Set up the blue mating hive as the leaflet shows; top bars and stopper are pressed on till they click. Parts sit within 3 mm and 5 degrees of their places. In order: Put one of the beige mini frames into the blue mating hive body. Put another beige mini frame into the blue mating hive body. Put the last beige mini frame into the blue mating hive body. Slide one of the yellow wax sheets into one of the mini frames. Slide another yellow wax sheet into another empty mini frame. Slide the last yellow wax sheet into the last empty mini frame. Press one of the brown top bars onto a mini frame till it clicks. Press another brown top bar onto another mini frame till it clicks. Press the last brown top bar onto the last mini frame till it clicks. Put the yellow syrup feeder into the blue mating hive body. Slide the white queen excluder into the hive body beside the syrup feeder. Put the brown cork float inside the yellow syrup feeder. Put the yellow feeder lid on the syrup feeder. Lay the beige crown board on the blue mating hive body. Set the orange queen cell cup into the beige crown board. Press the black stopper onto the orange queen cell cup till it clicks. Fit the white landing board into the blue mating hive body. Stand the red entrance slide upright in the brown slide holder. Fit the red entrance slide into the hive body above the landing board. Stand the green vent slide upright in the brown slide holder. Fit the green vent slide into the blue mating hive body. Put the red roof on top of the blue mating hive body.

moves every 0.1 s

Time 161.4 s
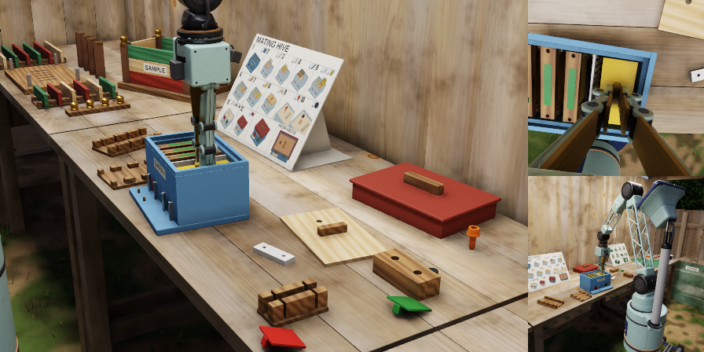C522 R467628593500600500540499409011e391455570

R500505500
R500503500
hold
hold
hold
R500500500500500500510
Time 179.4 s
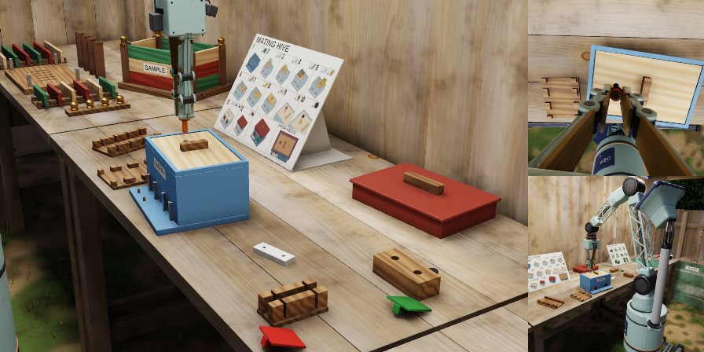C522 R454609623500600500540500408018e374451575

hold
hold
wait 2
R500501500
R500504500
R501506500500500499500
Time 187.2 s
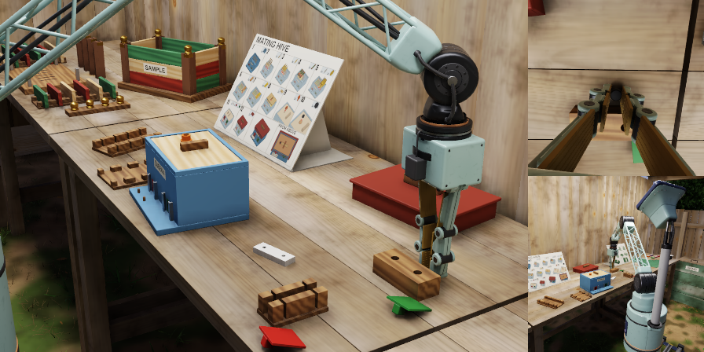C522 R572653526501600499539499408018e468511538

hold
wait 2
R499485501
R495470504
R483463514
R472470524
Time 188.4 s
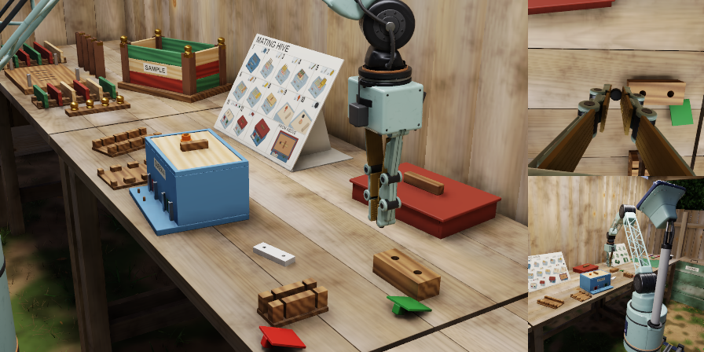C522 R549635545503600498539497408018e447487549

R459488534
R458488534
R459488534
R459487534
R459487534
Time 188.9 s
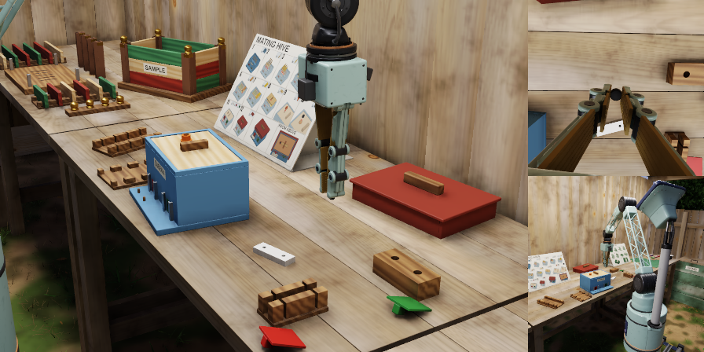C522 R528628563503600498539497408018e430474558

R459488534502500503500
R459488534
R459488534
R459488534
R459488534
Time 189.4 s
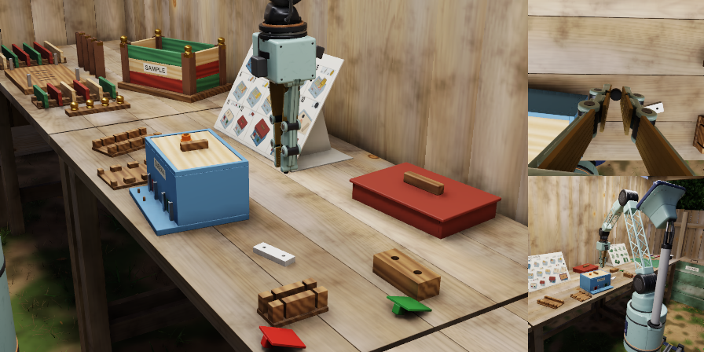C522 R508623578503600499539498408018e413464566

R459488534
R459487534
R459488535
R459488534
R459488534
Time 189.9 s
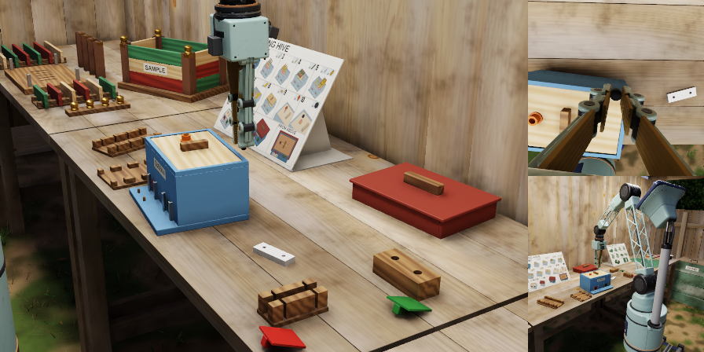C522 R485616598503600499539498408018e395456571

R459487534
R459488535
R459488534
R460489534
R462497532
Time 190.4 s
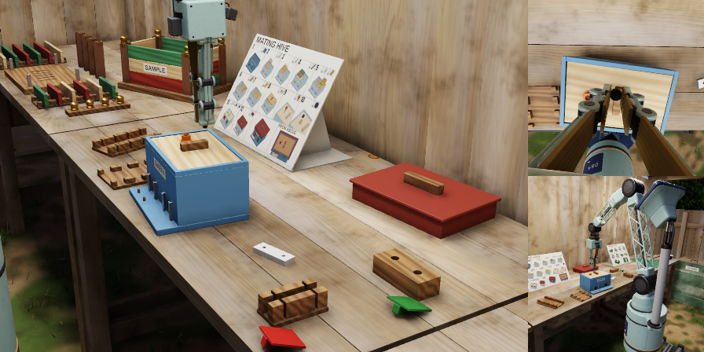C522 R463609615503600499539498408018e379452574

R467507528502499503500
R480517518
R492520507
R500515502
hold
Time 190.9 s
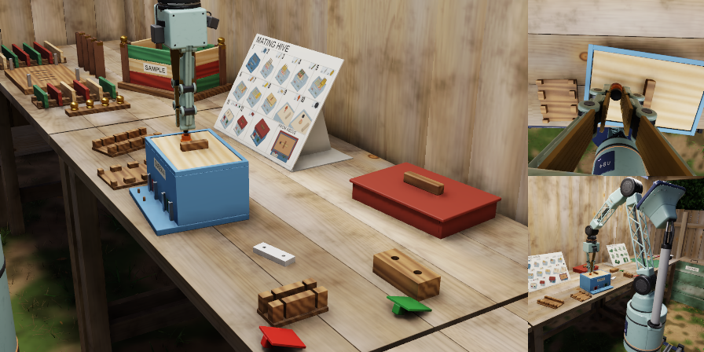C522 R454615623500600500540500408018e379452578

hold
hold
hold
R501502501499500500500
R501505501
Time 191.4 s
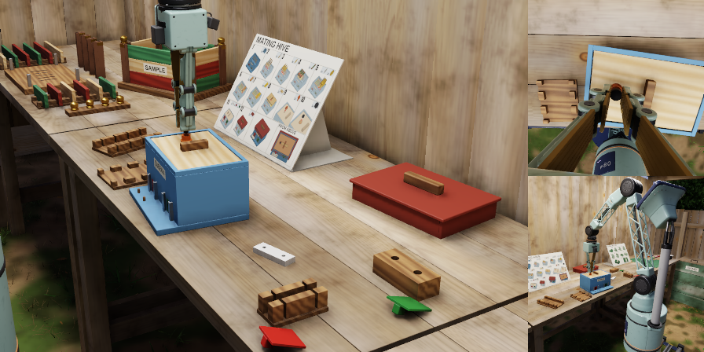C522 R454616623500600500540500408018e379452578

R501506501
R500506500
hold
hold
hold
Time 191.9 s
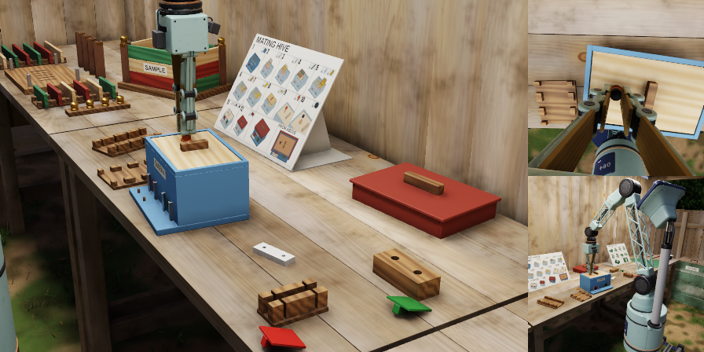C522 R454618624500600500540500408018e381453579

hold
R500502500
R500505500
R500506500
R501507500
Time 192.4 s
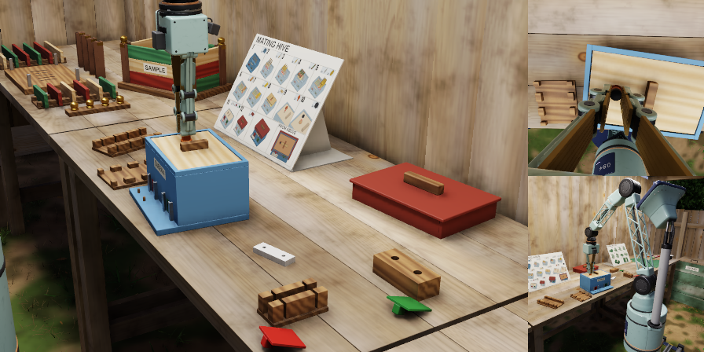C522 R454619623500600500540500408018e381453579

R501508500
R501510500
hold
hold
hold
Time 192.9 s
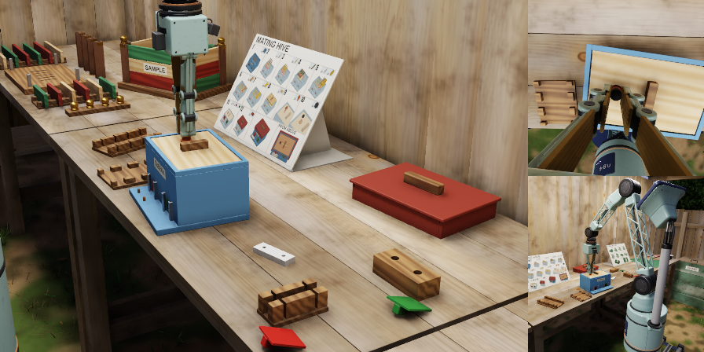C522 R454619623500600500540500408018e381453579

R501505500
R501502500500500500510
R501501500
hold
hold
hold
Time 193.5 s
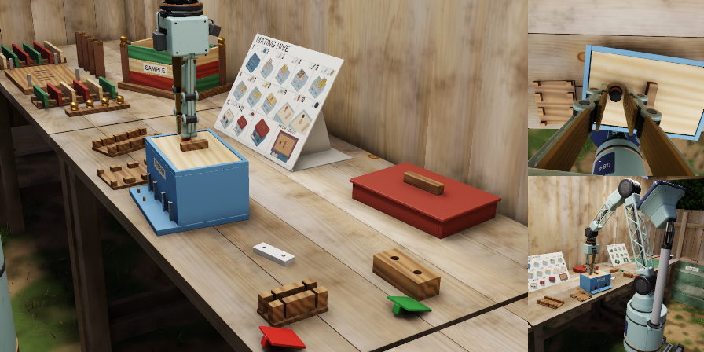C522 R454619623500600499540500408028e382453579

hold
R502486497
R506476491500499500540
R515481476500497500540
R525497463500494500540
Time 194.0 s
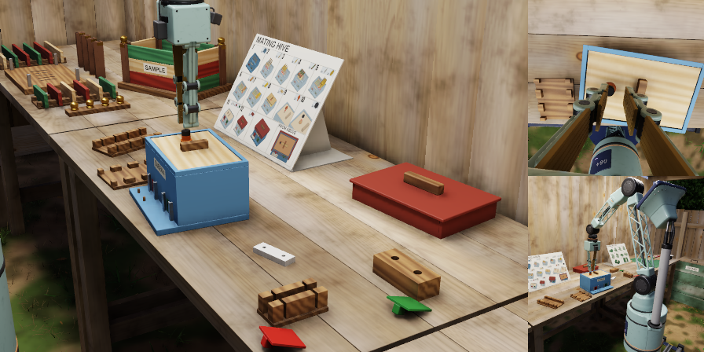C522 R457613619500600500541500409030e378452575

R530505454500493500540
R529505453499493500540
R529506453499493499540
R530507453498493499527
R529506453498494499500
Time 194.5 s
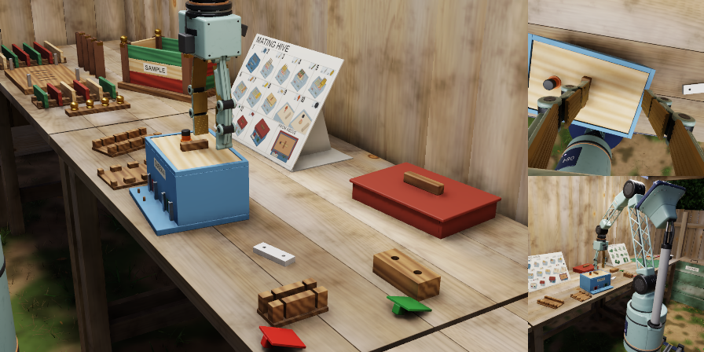C522 R471615598499600502552502414093e388453568

R530506454498494499500
R529506453498493498500
R530506453498493498500
R530506454497493499500
R530506453497493499500
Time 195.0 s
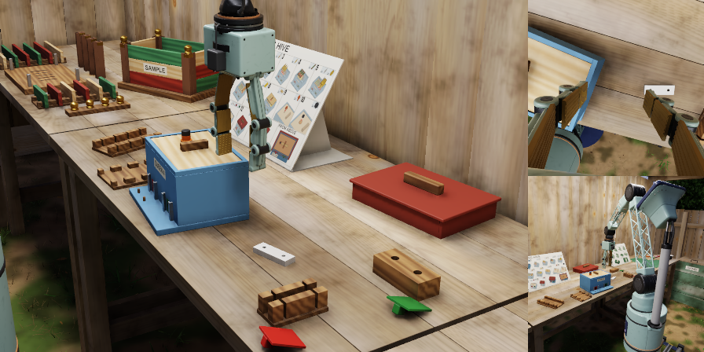C522 R486618573499600502562502421098e399457560

R530508454498494498500
R528511454498494498500
R525523460498494499500
R520535468498495499500
R513545480
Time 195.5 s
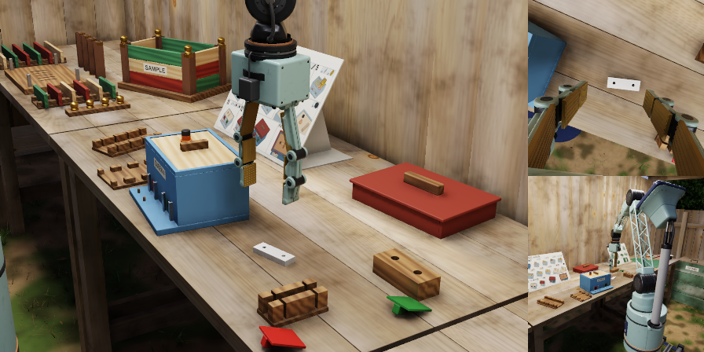C522 R501627550499600502571502429098e414464551

R506548490498499498500
R502543497
R500533499
R499517501
R500506501
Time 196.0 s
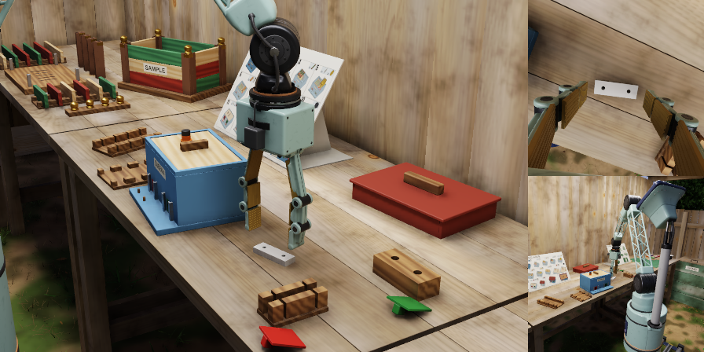C522 R502646547500600500571501430098e426471550

hold
hold
R500510500
R499518500
R500522500
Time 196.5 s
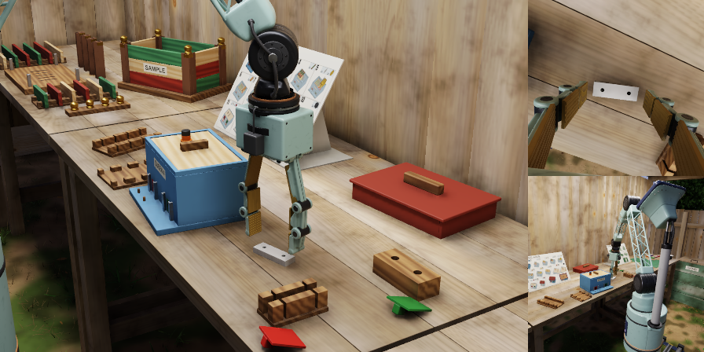C522 R502650547500600500571500430098e429473550

R500517500
R500511500
R500505500
hold
hold
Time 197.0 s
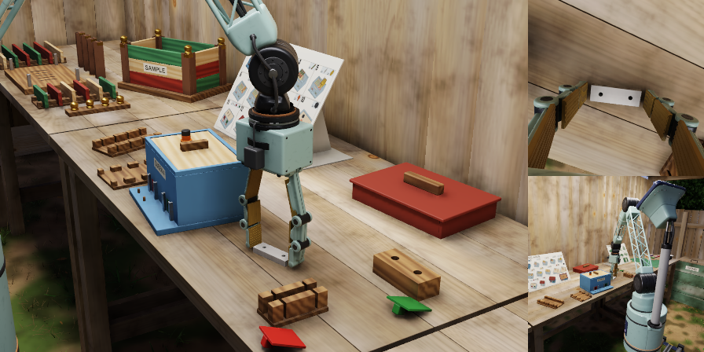C522 R502655547500600500571500430098e432475550

R500500500500500500480
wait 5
R500500500500500500494
hold
hold
hold
hold
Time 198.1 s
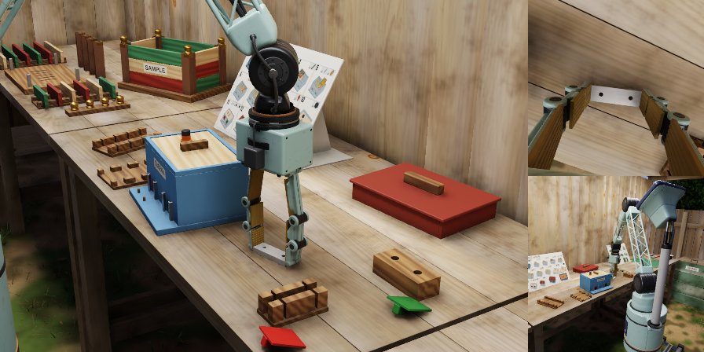C522 R502655547500600500571500430083e432475550

R500485500
R500469500
R499454500
R499451501
R496448503
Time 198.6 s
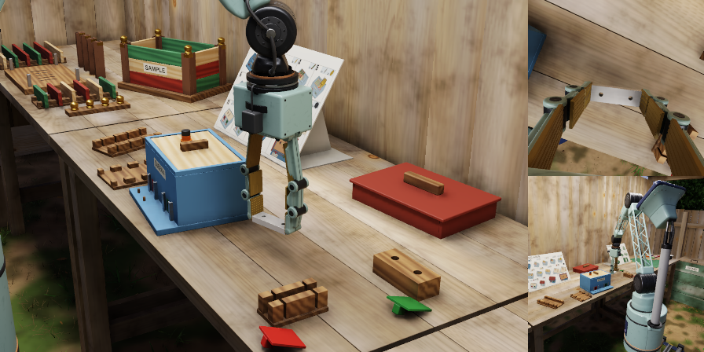C522 R502638547501600500571499430083e421467550

R492449507500501501500
R482459517500503501500
R472469526500504501500
R464483533500505501500
R460492535501506501500
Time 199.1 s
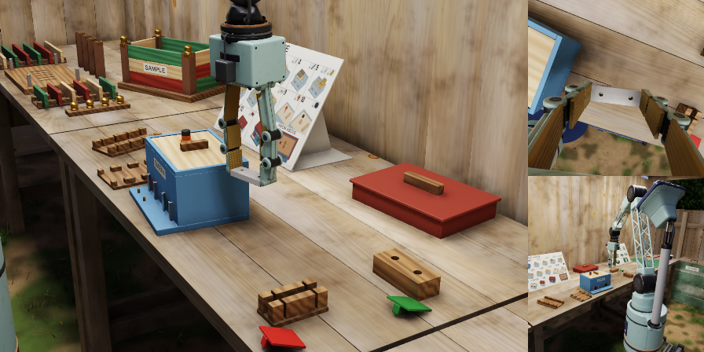C522 R489619559502600499566498425083e400457555

R459497536501506502500
R459497536501506502500
R459498536502506502500
R459498536502506502500
R459497536502506502500
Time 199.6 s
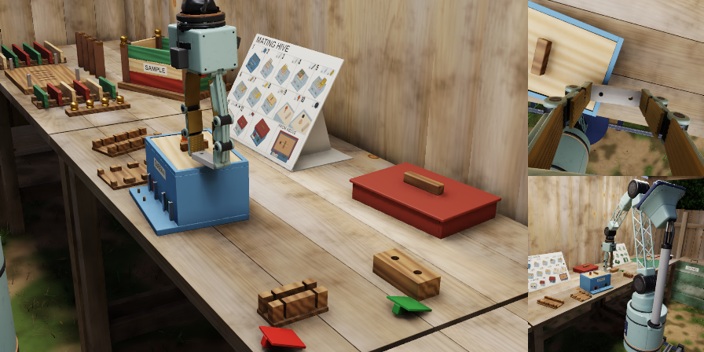C522 R468617578502600498557497418083e384452561

R459497536502506502500
R459498536502506502500
R459498536502506502500
R459498537502506503500
R459497536502506502500
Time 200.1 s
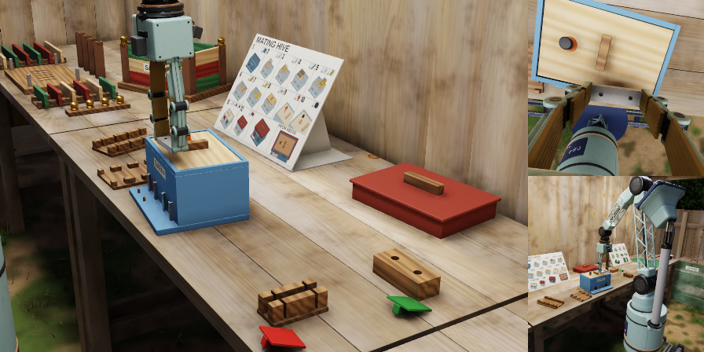C522 R449616595502600498549497413083e369449565

R459498536502506502500
R460499535503506502500
R468508529503505503500
R476516521503503503500
R488515511
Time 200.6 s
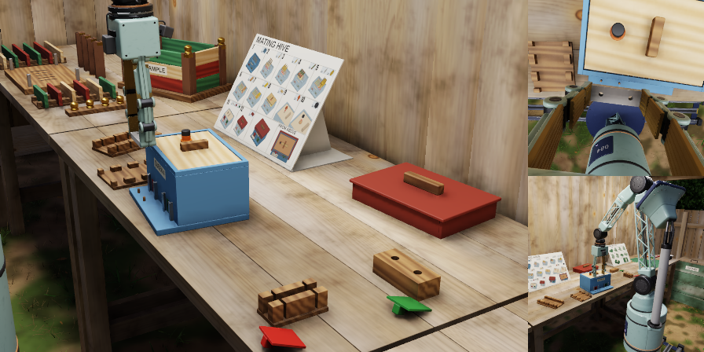C522 R431619611501600499540498409083e362448568

R495506504
hold
hold
R498513502500501500500
R496527504
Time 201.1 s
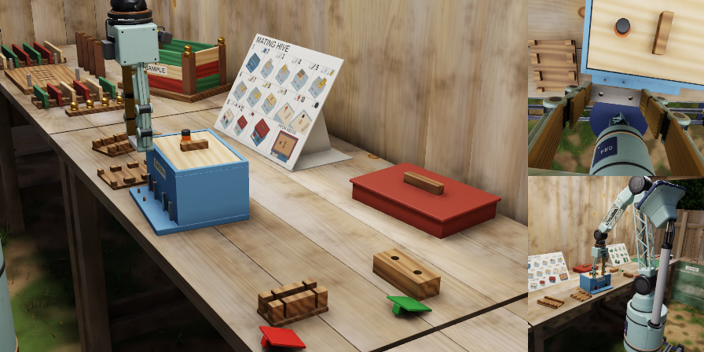C522 R430623612500600500540500408083e365448570

R497539504
R498542501500500500500
R500542500
R500537500
R499528499
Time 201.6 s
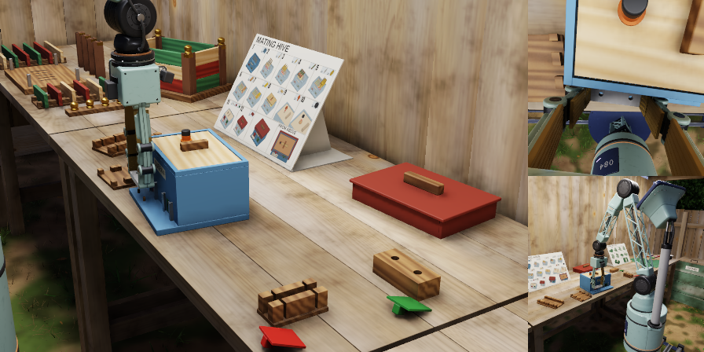C522 R429644613500600500539500408083e383454582

R500519500
R500509500
R500502500
hold
hold
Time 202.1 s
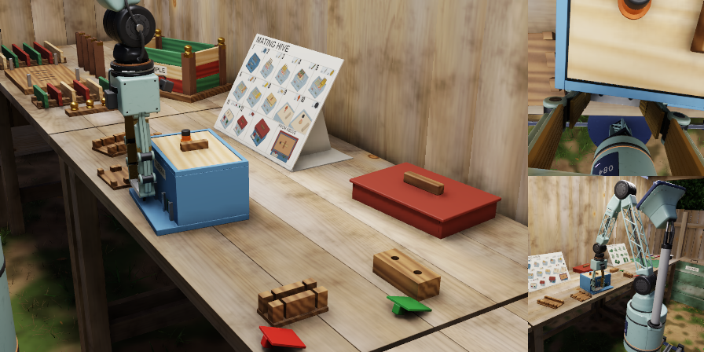C522 R429647613500600500540500408083e387456585

hold
R500502500
R500504500500500501500
R500505500
R500505500
R500505500
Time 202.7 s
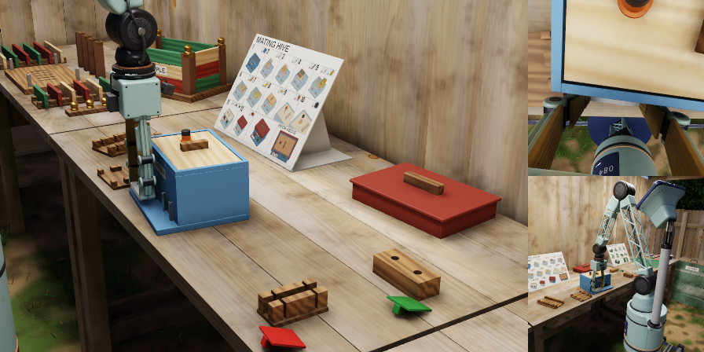C522 R429649613499600500539500408083e389457586

R500505500
R500504500
R500504500
hold
hold
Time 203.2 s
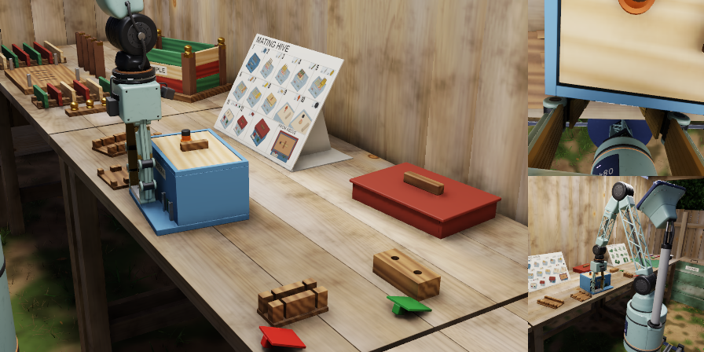C522 R429651613499600500539500408083e391458587

R500500500
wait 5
R500500500500500500510
R500500500500500500509
hold
hold
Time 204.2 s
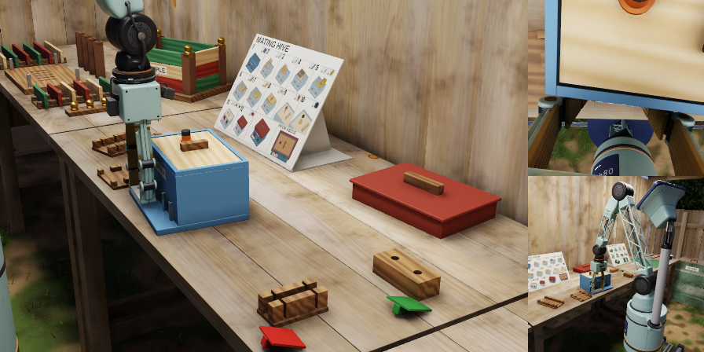C522 R429651613499600500540500408091e391458587

hold
hold
R500485500
R500469500500500500470
R500454499
R500450500
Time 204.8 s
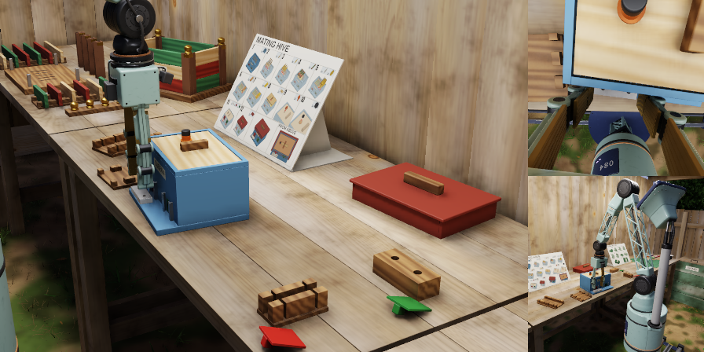C522 R429643612500600500539500408076e380453580

R500446500
R501446498
R506450490
R511457479499500500500
R518475466
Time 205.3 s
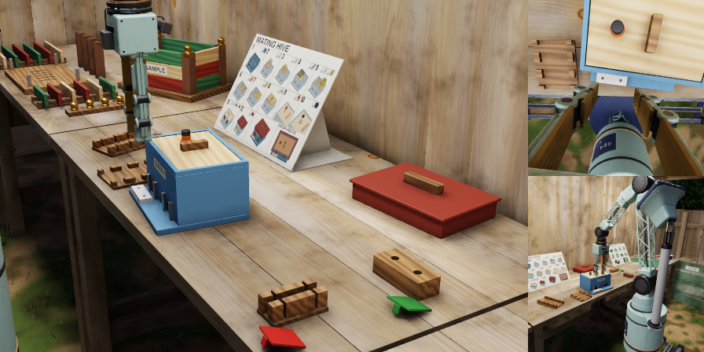C522 R431616610500600501540501408062e358447565

R523493457500500499500
R526505452
R525509451499501498500
R525511451
R524511451497500497500
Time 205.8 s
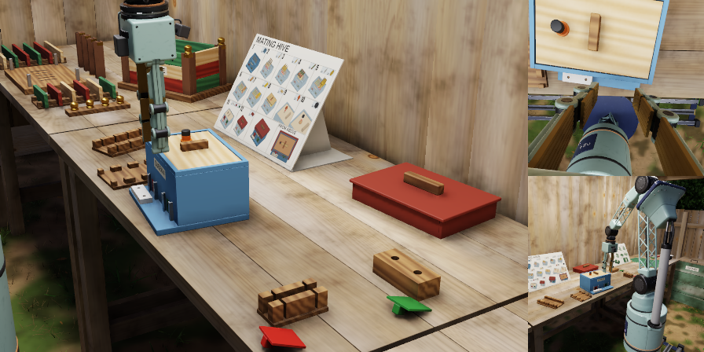C522 R444614585501600504539503408062e362447559

R525511451497500497500
R525511451497500497500
R525511451498500497500
R525511451
R525511451497501497500
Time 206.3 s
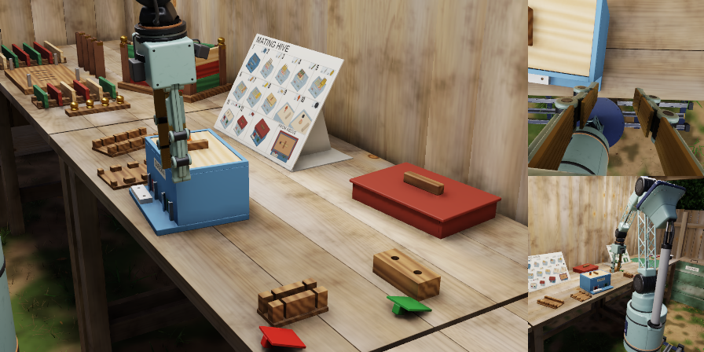C522 R457619560504600505540503408062e373449554

R525511451497501497500
R525511451
R525511451498500498500
R525511451498500497500
R524511450
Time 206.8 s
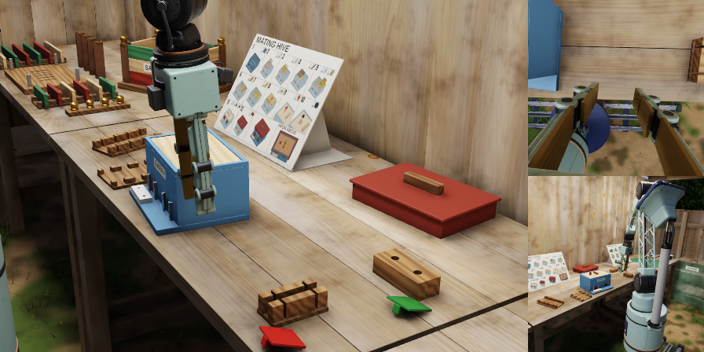C522 R469625535507600506540503408062e386453544

R525511451
R526511451498501498500
R525511451498501497500
R525511451
R525511452498500497500
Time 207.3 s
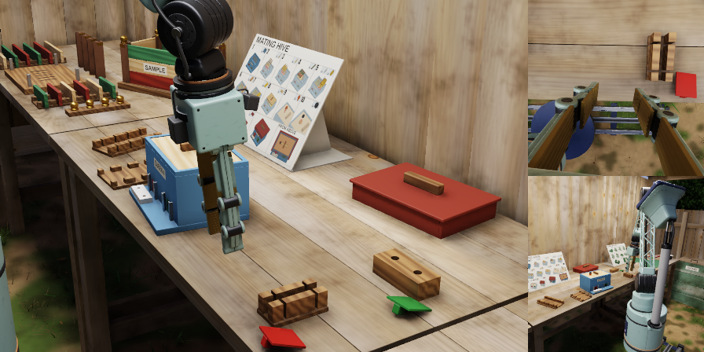C522 R482630510509599506539502408062e400459531

R525512451
R525512450498500497500
R526512451
R524511452499501497500
R523513455
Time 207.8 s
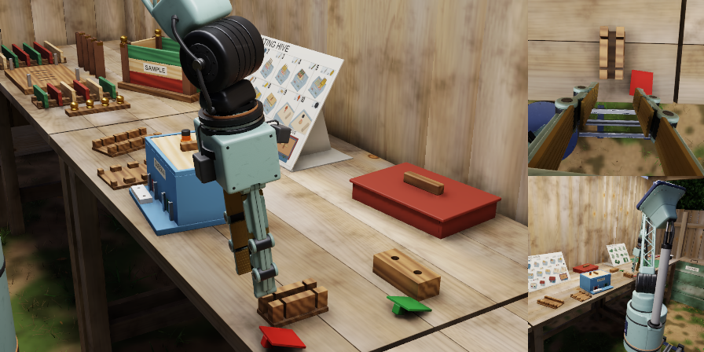C522 R495635485512599507540502408062e411467516

R517518466
R510522481498500498500
R504516492
hold
hold
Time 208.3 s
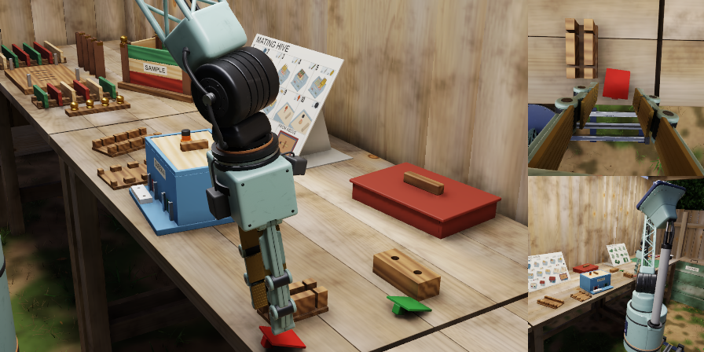C522 R500643475513599507540501408062e418473509

hold
R500510500
R500518500
R500522500
R500517500
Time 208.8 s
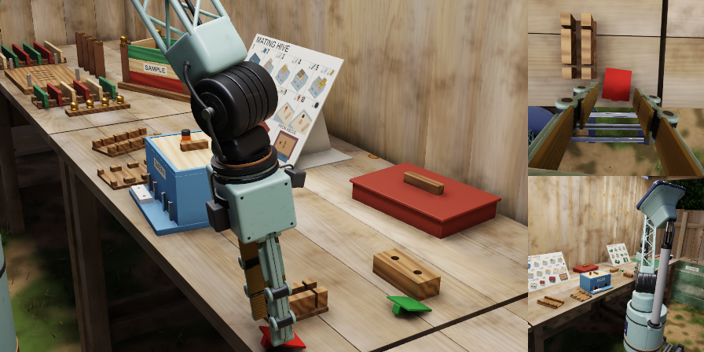C522 R500647475514599506539500408062e421475507

R500511500
R500506500
hold
R500500500500500500483
hold
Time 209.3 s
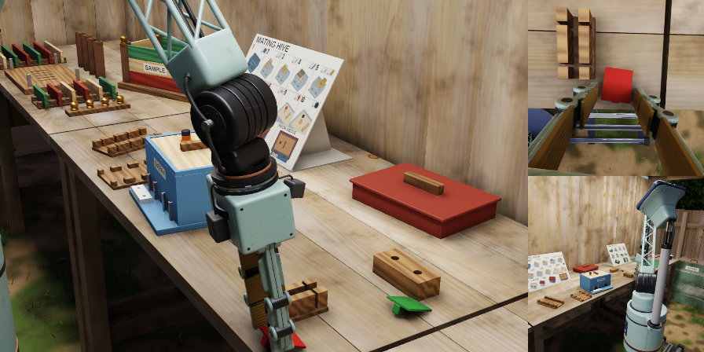C522 R500651475514599506539500408062e423477506

hold
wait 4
R500500500500500500495
hold
hold
R500485500
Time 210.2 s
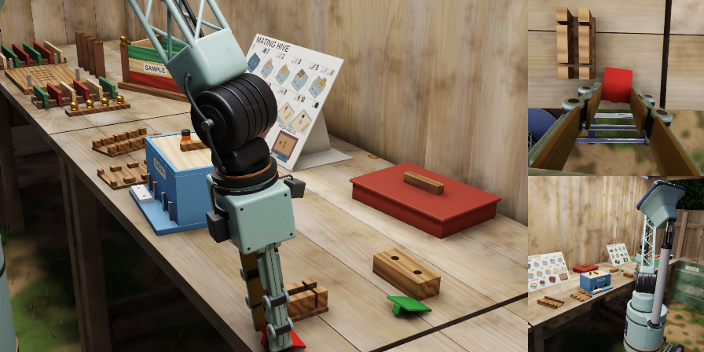C522 R500651475514599506539500408049e423477506

R500470501500500501500
R500460505498499506500
R503465508495498511500
R504474511492498516500
R504484511491499517500
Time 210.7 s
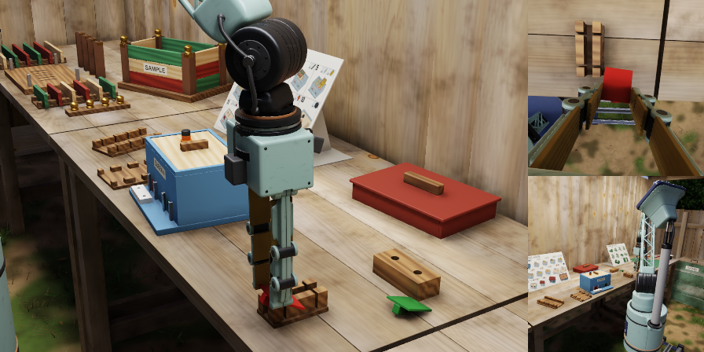C522 R501634479499600499541499409049e419472515

R505492512491499518500
R504495512491498518500
R504497512491498518500
R504499513491498518500
R504500513491499518500
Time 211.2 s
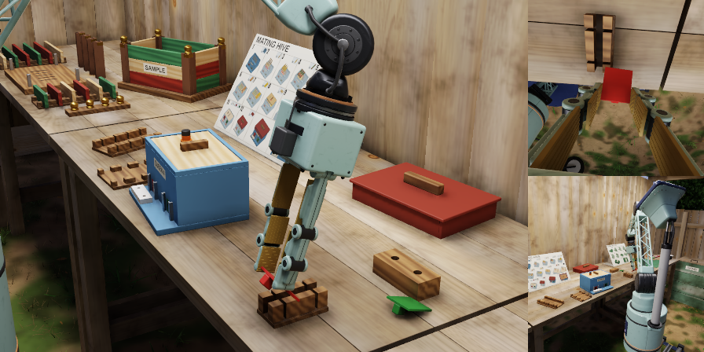C522 R503631485470594484544499410049e435480524

R504501513490499518500
R504501512491498518500
R504502513491498518500
R504502512491498518500
R504502513490498518500
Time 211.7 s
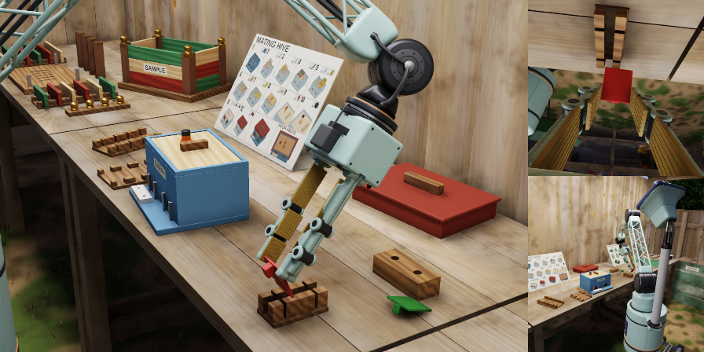C522 R505631491445577469547499412049e454496532

R504501513490498518500
R504502513491499518500
R504503512491499518500
R503505511492499516500
R502511508494499512500
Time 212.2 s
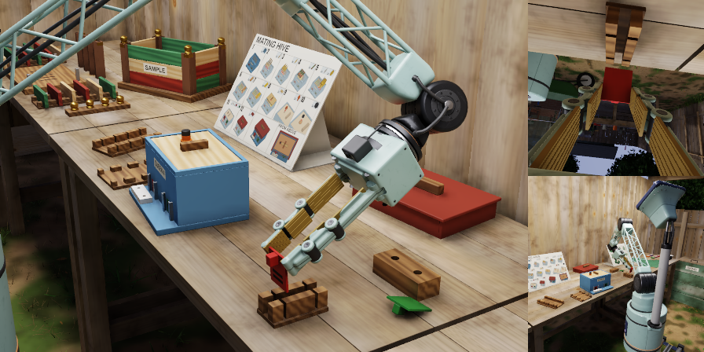C522 R507632497428556459549500413049e472516540

R501515504496499507500
R500512502
hold
hold
hold
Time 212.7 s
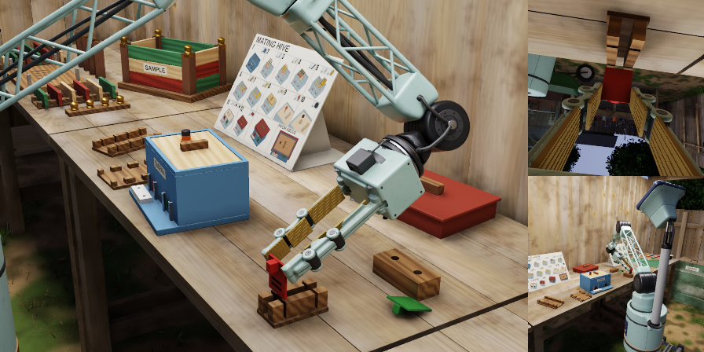C522 R507636498425550456550500413049e476522542

R500501499
R500502499
R500504499501500500500
R500505500
R500506500
